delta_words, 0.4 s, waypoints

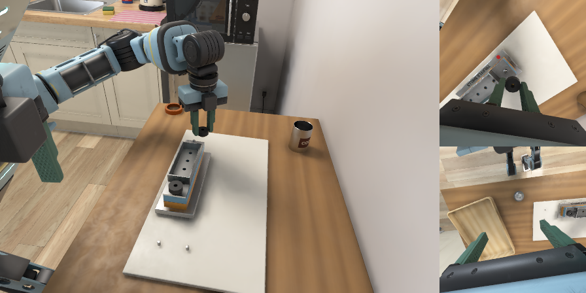R -169 210 163, 0 100 0, 0 0 100, 110. L -24 410 621, 1 100 0, 89 -1 46, 31. Base. Camera 529, 3 60 80, 100 -5 0

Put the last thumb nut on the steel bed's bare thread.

R right 0 L left 23 down 9 tipaway 0 close 9 B500500500
